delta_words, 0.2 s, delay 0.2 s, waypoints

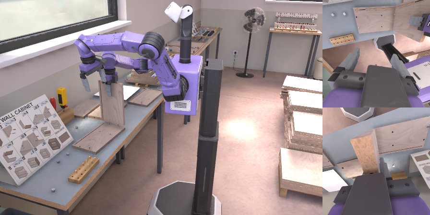R -289 632 1558, 0 100 0, -41 0 -91, 22. L -319 492 1331, 13 98 16, 61 -21 77, 94. Base. Camera 1663, 0 42 91, 100 -1 0

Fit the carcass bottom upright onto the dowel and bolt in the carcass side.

R right 1 down 5 away 1 tipaway 0 close 22 L right 1 near 1 B500500500
